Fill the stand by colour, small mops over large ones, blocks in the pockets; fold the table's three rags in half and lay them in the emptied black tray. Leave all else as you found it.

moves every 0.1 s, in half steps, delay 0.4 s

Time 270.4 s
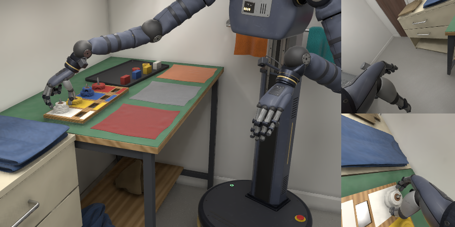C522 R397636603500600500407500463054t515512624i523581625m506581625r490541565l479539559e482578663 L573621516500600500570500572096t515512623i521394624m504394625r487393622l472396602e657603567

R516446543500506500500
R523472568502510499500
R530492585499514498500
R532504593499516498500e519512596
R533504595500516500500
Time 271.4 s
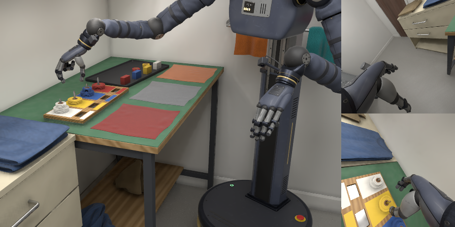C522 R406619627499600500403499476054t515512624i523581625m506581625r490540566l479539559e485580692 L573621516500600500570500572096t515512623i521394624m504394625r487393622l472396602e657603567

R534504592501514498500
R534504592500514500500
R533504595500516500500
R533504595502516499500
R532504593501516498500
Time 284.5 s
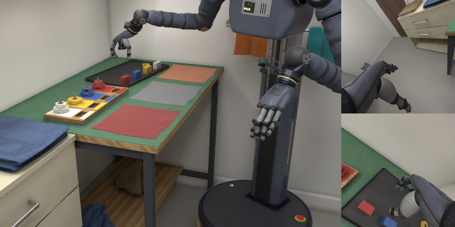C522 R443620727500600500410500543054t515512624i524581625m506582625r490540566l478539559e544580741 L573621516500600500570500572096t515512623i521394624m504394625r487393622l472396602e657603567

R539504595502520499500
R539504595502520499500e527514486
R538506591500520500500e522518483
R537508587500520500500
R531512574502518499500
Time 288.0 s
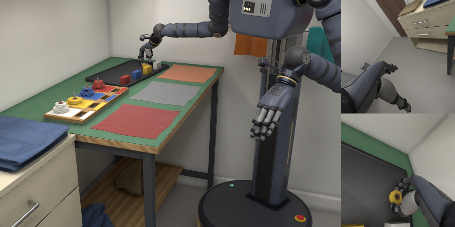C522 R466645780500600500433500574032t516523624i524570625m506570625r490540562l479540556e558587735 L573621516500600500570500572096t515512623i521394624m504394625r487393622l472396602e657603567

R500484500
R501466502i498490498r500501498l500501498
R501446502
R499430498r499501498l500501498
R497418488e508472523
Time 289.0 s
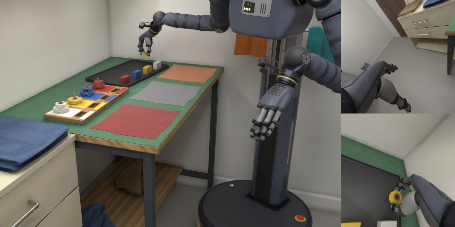C522 R465627778500600501433499574032t515522624i524570625m507569625r490542556l478542551e560582739 L573621516500600500570500572096t515512623i521394624m504394625r487393622l472396602e657603567

R464498408499480498500
R466500408499480498500
R463500406500480500500e470506498
R465500406500482500500e466504497
R463500406498482501500e459506495
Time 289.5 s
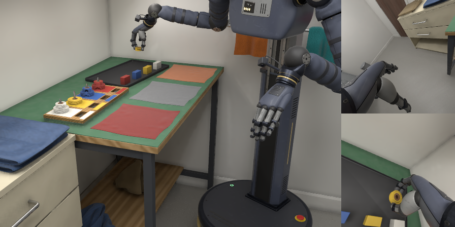C522 R458618759499600500424499565032t515522624i524570625m507569625r490542556l478542551e558581740 L573621516500600500570500572096t515512623i521394624m504394625r487393622l472396602e657603567

R464500408498482501500
R464498408500482500500
R466498408500482500500
R465500406500482500500
R465500406500482500500e443500489
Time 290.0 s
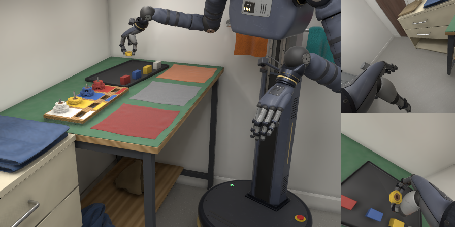C522 R448618734500600500414500550032t515522624i524570625m507569625r490542556l478542551e548583739 L573621516500600500570500572096t515512623i521394624m504394625r487393622l472396602e657603567

R464498408498482501500e439496488
R464500408498482501500
R464500408500480500500
R466498408500480500500
R466498408498482501500
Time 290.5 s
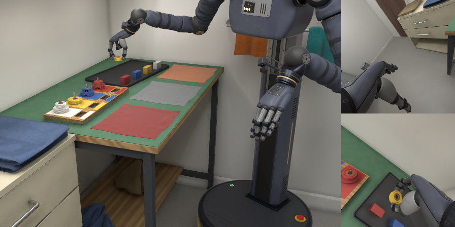C522 R438618708500600501406499535032t515522624i524570625m507569625r490542556l478542551e534584736 L573621516500600500570500572096t515512623i521394624m504394625r487393622l472396602e657603567

R465498406498482501500
R463500406498482501500e435490462
R464500408500482500500
R466498408500482500500
R466498408498482501500
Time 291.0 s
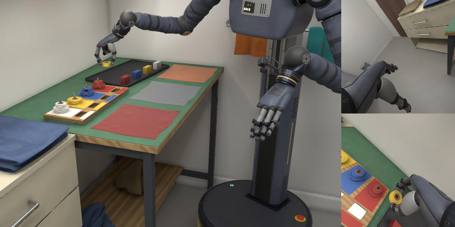C522 R428618683500600501402500518032t515522624i524570625m507569625r490542556l478542551e517584730 L573621516500600500570500572096t515512623i521394624m504394625r487393622l472396602e657603567

R465500406498482501500t502522494r500501500
R465500406498482501500
R465498406498480501500
R466500408498480501500
R467502414498480501500
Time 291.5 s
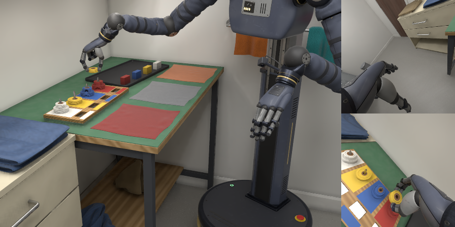C522 R418618658500600501400500501032t515522624i524570625m507569625r490542556l478542551e500582717 L573621516500600500570500572096t515512623i521394624m504394625r487393622l472396602e657603567

R470506423501482502500
R480522443499488502500
R488538466498496501500
R496538485
R499528496
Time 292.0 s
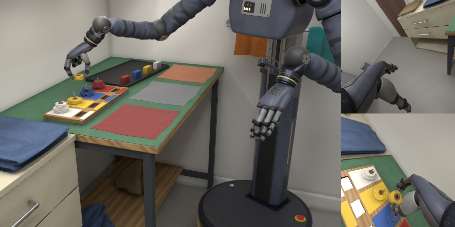C522 R407618632500600501402500481032t516523624i524570625m507569625r490543556l478542551e487583693 L573621516500600500570500572096t515512623i521394624m504394625r487393622l472396602e657603567

hold
R501504502
hold
hold
R500506500
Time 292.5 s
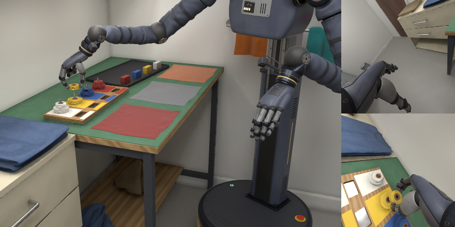C522 R405626627500600500402500480032t516523624i524570625m507569625r490543556l478542551e488585687 L573621516500600500570500572096t515512623i521394624m504394625r487393622l472396602e657603567

R498510501
R498514501
R499512498
R499512498
R500512500
R500514500
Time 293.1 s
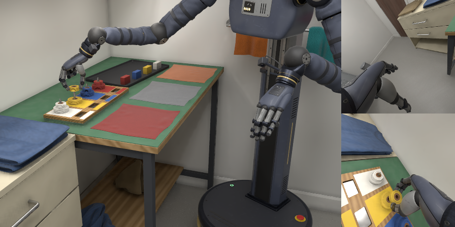C522 R405628627500600500402500480032t516523624i524570625m507569625r490543556l478542551e488585687 L573621516500600500570500572096t515512623i521394624m504394625r487393622l472396602e657603567

R502516499
R500520500
R500524500
R500522500
R500514500
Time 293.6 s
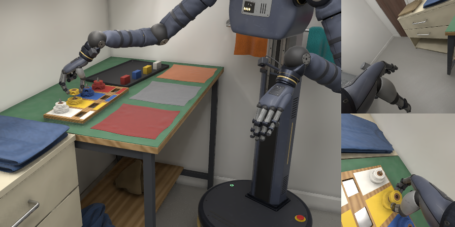C522 R405632627500600500402500480032t516523624i524570625m507569625r490543556l478542551e489586686 L573621516500600500570500572096t515512623i521394624m504394625r487393622l472396602e657603567

R500506500
R500502500
hold
hold
Rt501511498i499495499m500495499
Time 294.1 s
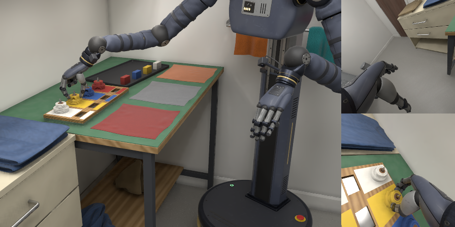C522 R405636627500600500402500480032t516523624i524570625m507569625r490543556l478542551e490587686 L573621516500600500570500572096t515512623i521394624m504394625r487393622l472396602e657603567

Rt500501500i500500501m500499500
Rt500499500i500502500m500501500
Rt500498500i500503500m500503500
Rt500497500i500504500m500504500
Rt500493500i500507500m500509500r500499502l500499501
Rt500492500i500509500m500511500r500497503l501497503
Rm500510500r500498506l500499504
Ri499503500m500504500r500499504l500499503
Rt499499500m499500500r500500503l501499505
Rm500498500r500500502
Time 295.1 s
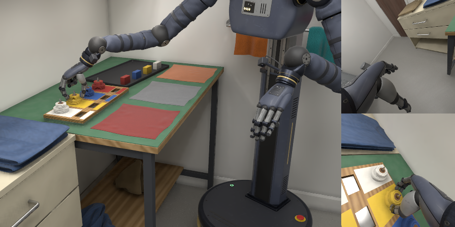C522 R405636627500600500402500480049t516515625i524579626m507579625r490541558l478541552e490587685 L573621516500600500570500572096t515512623i521394624m504394625r487393622l472396602e657603567

Rr500500502l501500504
Rr500500502l500500502
Rr500500502
Rr500500502
R501492502
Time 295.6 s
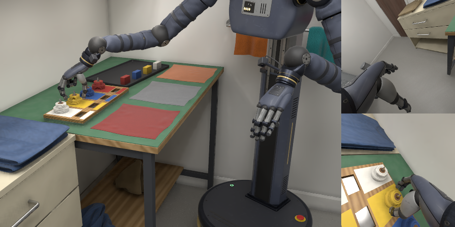C522 R405636627500600500402500480055t515512624i523582626m506582625r490540563l479539558e490587685 L573621516500600500570500572096t515512623i521394624m504394625r487393622l472396602e657603567

R501476502
R501454502
R502434501
R509434516500504500500t500503500i500499500m500498500
R521450538500510500500t501508499i500496499m500496499r500500498l500501498
R532470562500516500500t500503500i500498500m500498500r500501500l501500500
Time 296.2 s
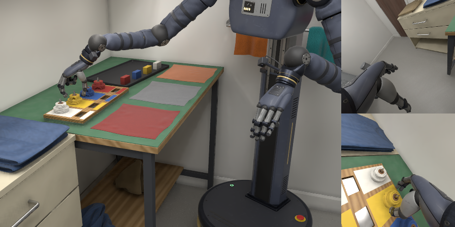C522 R405633627500600500402500480055t515512624i523582626m507582625r490540566l479539560e489587686 L573621516500600500570500572096t515512623i521394624m504394625r487393622l472396602e657603567

R541490580499520498500t500499500r500500501l500500501e526498576
R544502591501522498500t500498500
R547506593502522499500t500499500i500499500
R546506591500522500500t500503500m500498500
R546506591499524498500t500508499i500496499m500496499r500500498l501500498
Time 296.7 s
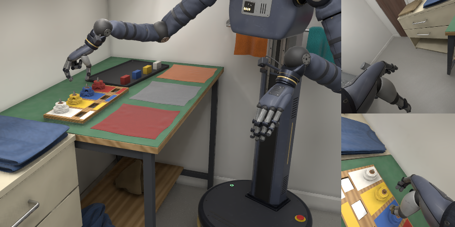C522 R412620639499600500400499491049t515516624i523580625m507579625r490540566l479539559e492585700 L573621516500600500570500572096t515512623i521394624m504394625r487393622l472396602e657603567

R547506593501524498500t500503500i500498500m500499500r500500499l501500500
R547506593502522499500t500499500r500500501
R549506592500522500500i500499500m500500501r500500501
R549506592499524498500t500499500m500499500
R547506593501524498500t500502500
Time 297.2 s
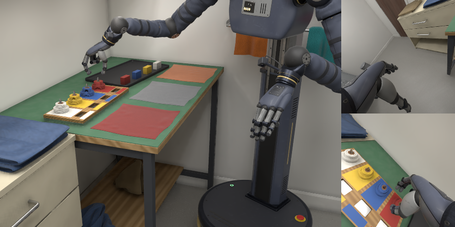C522 R425621664499600500401500512041t515520624i523577625m507576625r490540565l479539559e505584720 L573621516500600500570500572096t515512623i521394624m504394625r487393622l472396602e657603567

R547506593502524499500t500508499i500497500m500497499r500500498l500500498e569500539
R546508589502524499500t500502500i500499500m500498500r500500499l500500499e567498533
R541508580502524499500t501508499i500496500m500495499r500500498l500500498
R534514567500520500500t500497500i501500500m500500501r500500501l500500501
R527530553499512498500m500501500
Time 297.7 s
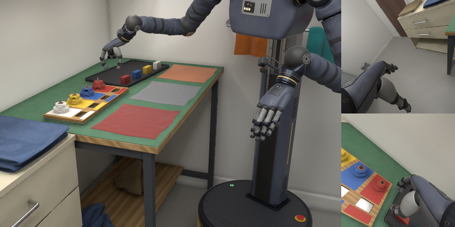C522 R436622686499600500405500531042t515519624i523576625m507576625r490540566l479539560e520585730 L573621516500600500570500572096t515512623i521394624m504394625r487393622l472396602e657603567

R517544532t500495501
R506554515t500498501i500501500
R501554504e509510493
R500544500e504508493
R502536499e504508493
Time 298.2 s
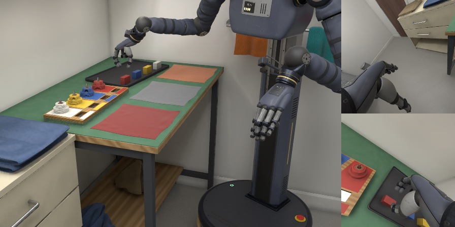C522 R446627705500600499411500546038t515520624i524574625m507574625r490540566l479539559e536585735 L573621516500600500570500572096t515512623i521394624m504394625r487393622l472396602e657603567

R501530498e504508493
R500522500e502506493
Re501502498
R500502500
hold
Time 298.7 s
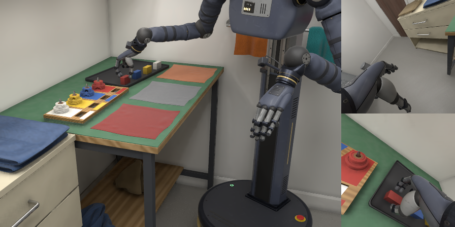C522 R447639706500600500411500546040t515519625i524575625m507575625r490540566l479539560e540588734 L573621516500600500570500572096t515512623i521394624m504394625r487393622l472396602e657603567

Rt500505500i500496500m500496500
Rt500506500
Ri500496500m500496500
Rt500505500i500496500m500496500
Rt500504500i500496500m500496500
Rt500504500i500496500m500496500
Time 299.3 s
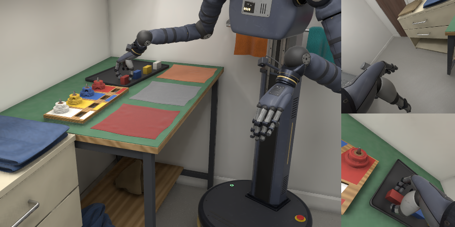C522 R447641705500600500411500546038t515520625i524574625m507574625r490540566l479539560e540589733 L573621516500600500570500572096t515512623i521394624m504394625r487393622l472396602e657603567

Rt500504500i500496500m500496500
Rt500505500i500496500m500496500
Rt500501500i499500500m499500500
Rt500508497i499497499m500497498r500500499l500500499
Rt501516494i499493498m500493497r500500497l501500497
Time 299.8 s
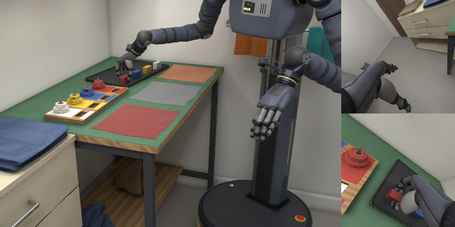C522 R447641705500600500411500546024t515528625i524567625m506567625r490540566l479539560e540589733 L573621516500600500570500572096t515512623i521394624m504394625r487393622l472396602e657603567

Rt502521492i499490497m500490496
Rt502519494r500500497l501501497
Ri498489497r500500497l501500497
Rl500500498
Rr500500497l500500498
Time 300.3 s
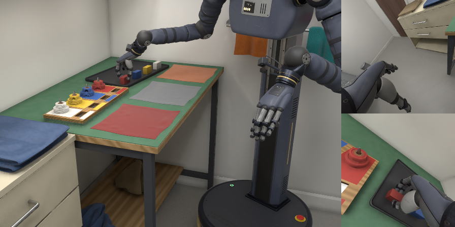C522 R447641705500600500411500546019t515531624i524565625m507565625r490540564l479539558e540589733 L573621516500600500570500572096t515512623i521394624m504394625r487393622l472396602e657603567

hold
R500496500i499490497r500501497l500501498
R500484500
R500468500
R500450500r500501499l500501499
R500436494
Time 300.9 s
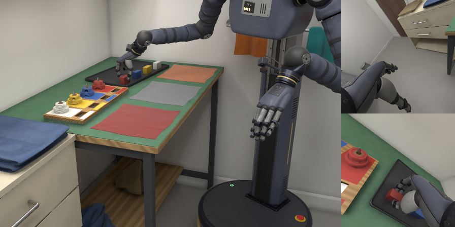C522 R447641705500600500411500546019t515531624i523565625m507565625r490540559l479540554e540589733 L573621516500600500570500572096t515512623i521394624m504394625r487393622l472396602e657603567

R497438468501498502500
R491452440502494501500r499501499l500501499e457496495
R487472418502490501500e446502486
R487492408501490502500e447510473
R488500406501490502500
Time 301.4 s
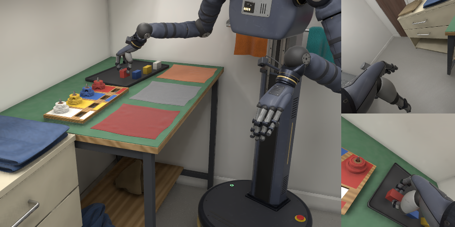C522 R446631705500600500411500546019t515531624i524565625m507565625r490541557l478541552e539587735 L573621516500600500570500572096t515512623i521394624m504394625r487393622l472396602e657603567

R488502406501490502500
R489510410501490502500
R489520418501490502500
R494536448
R498546478498496501500
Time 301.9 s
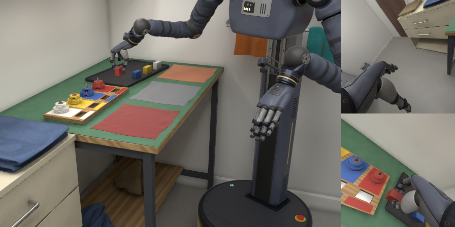C522 R443625684498600501408497539019t515531624i524565625m507565625r490542556l478542551e526588729 L573621516500600500570500572096t515512623i521394624m504394625r487393622l472396602e657603567

R501542496
R502528501e506502500
R502512501e501498504
hold
hold
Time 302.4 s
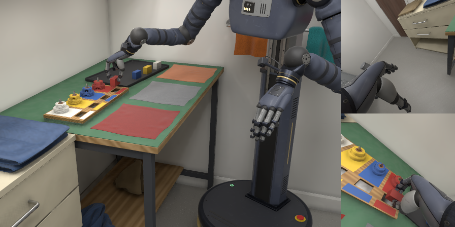C522 R441632667497600502406496533019t515531624i524565625m507565625r490542556l478542551e519593719 L573621516500600500570500572096t515512623i521394624m504394625r487393622l472396602e657603567

hold
R500500500
hold
hold
R498504501500502500500
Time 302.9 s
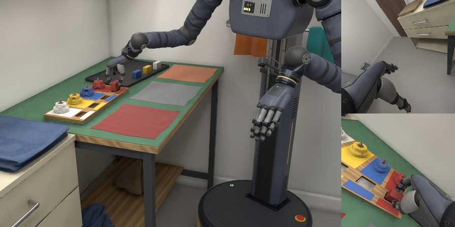C522 R441636667497600501405496532019t515531624i524565625m507565625r490542556l478542551e520594720 L573621516500600500570500572096t515512623i521394624m504394625r487393622l472396602e657603567

R498508501498502501500
R500508500
R500508500
R500510500
R500510500
R500510500
R500508500
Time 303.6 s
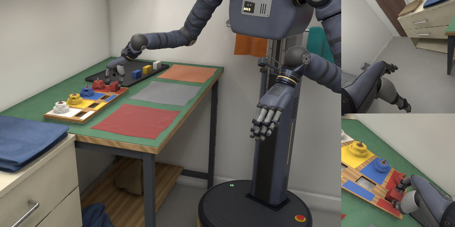C522 R441637667496600500406496533019t515531624i524565625m507565625r490542556l478542551e520594719 L573621516500600500570500572096t515512623i521394624m504394625r487393622l472396602e657603567

R500504500
hold
hold
Rt500510498i499495499m499495499
Rt500499500i500499500m500499500
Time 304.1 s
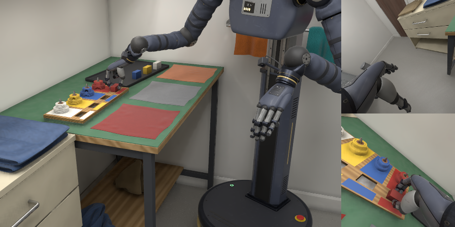C522 R441640667496600500406496533019t515531624i524565625m507565625r490542556l478542551e521595719 L573621516500600500570500572096t515512623i521394624m504394625r487393622l472396602e657603567

Rt500499500i500501500m500501500
Rt500498500i500503500m500503500
Rt500497500i500504500m500504500
Rt500491500i500508500m500508500r500499502l500499501
Ri500506500m500506500r501497503l501498505
Rr500499506l500499503
Rr500500504l501499505
Rr500499503l501499504
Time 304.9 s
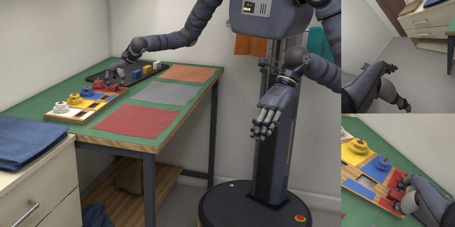C522 R441640667496600500406496533027t515527624i524569625m506569625r490542556l478542551e521595719 L573621516500600500570500572096t515512623i521394624m504394625r487393622l472396602e657603567

Rr500500502
Rr500500502l500499502
Rr500500502
Rr500500502l500500501
hold
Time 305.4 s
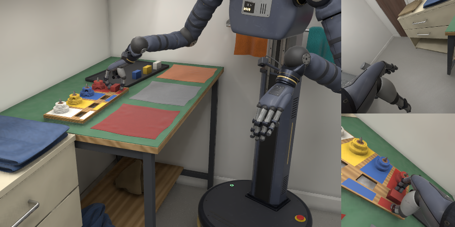C522 R441640667496600500406496533039t515520624i524574625m506574625r490539563l479539558e521595719 L573621516500600500570500572096t515512623i521394624m504394625r487393622l472396602e657603567

R500492500r500501501
R500476500
R501456502
R501440504
R506440521
R513454553499504498500e514474542
R522476579499506498500
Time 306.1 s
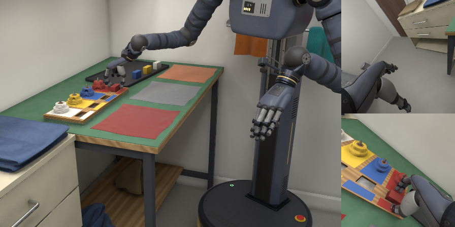C522 R441637667496600500406496533039t515520624i524574625m506574625r490540566l479539559e520594719 L573621516500600500570500572096t515512623i521394624m504394625r487393622l472396602e657603567

R525492590499506498500
R527504594499506498500
R527506596501508498500
R527506596501508498500e567476539
R527506594499506498500e566472535
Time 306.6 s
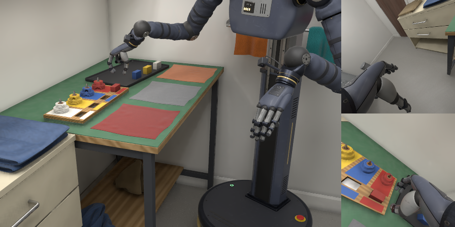C522 R444625679497600500407497536039t515520624i524574625m506574625r490540566l479539559e523589727 L573621516500600500570500572096t515512623i521394624m504394625r487393622l472396602e657603567

R525506597500506500500e564474528
R525506597502508499500e562476522
R525508590501508498500e555476518
R523512581499506498500e548486509
R517522562500504500500e540512489
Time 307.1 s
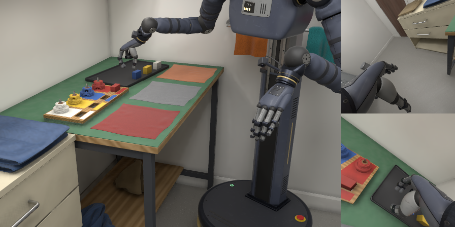C522 R452626705499600499409499541039t515520624i524574625m506574625r490540566l479539559e542583738 L573621516500600500570500572096t515512623i521394624m504394625r487393622l472396602e657603567

R510536537e527526478
R504544515
R501542504
R500536500
R500530500
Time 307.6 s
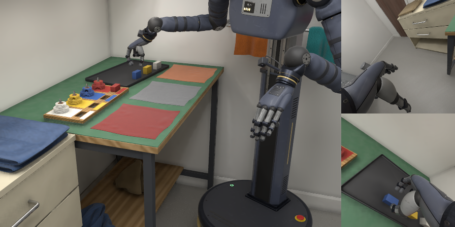C522 R458632727500600500411500546039t515520624i524574625m506574625r490540566l479539559e558581740 L573621517500600500570500572096t515512623i521394624m504394625r487393622l472396602e657603567

R500520500
R500508500
hold
Rt500504500i500496500m500496500
Rt500505500i500495500m500495500
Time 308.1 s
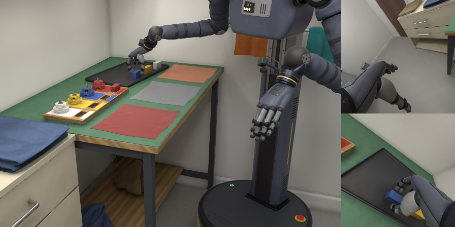C522 R458641728500600500411500546039t515520624i524574625m506574625r490540566l479539559e558584737 L573621516500600500570500572096t515512623i521394624m504394625r487393622l472396602e657603567

Ri500495500m500495500
Rt500504500i500495500m500495500
Rt500503500i500495500m500495500
Rt500504500i500495500m500495500
Rt500504500i500495500m500495500
Rt500504500i500494500m500495500
